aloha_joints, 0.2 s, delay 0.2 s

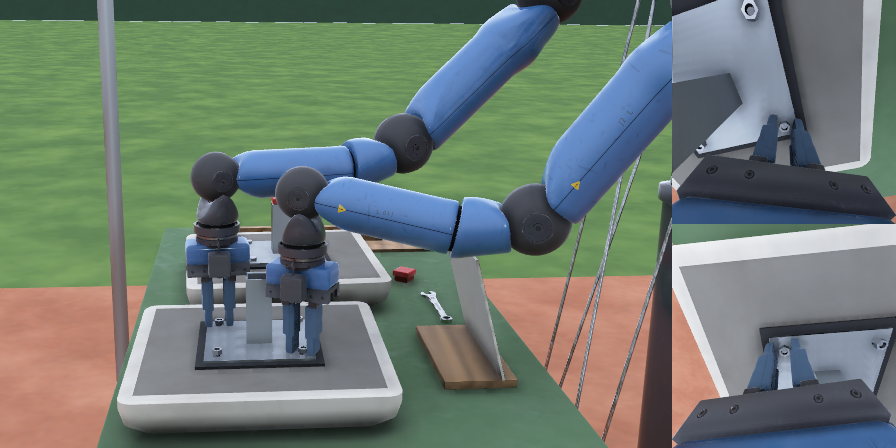R joints -8 42 49 0 -91 -77, 662 -132 89, 0 0 -100, -100 8 0, 21. L joints -23 29 72 0 -101 78, 563 12 90, 0 0 -100, -82 58 0, 21. Torso joints 726. Base. Camera 861 1218 587, -27 -93 -25, -96 27 1
[-0.400, 0.498, 1.265, -0.002, -1.766, 1.356, 0.22, -0.144, 0.734, 0.850, -0.003, -1.586, -1.348, 0.22, 0.726, 0.000, 0.000, 0.000]

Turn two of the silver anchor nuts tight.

[-0.398, 0.499, 1.264, 0.003, -1.767, 2.253, 0.22, -0.144, 0.734, 0.850, -0.004, -1.585, -2.251, 0.22, 0.726, 0.000, 0.000, 0.000]
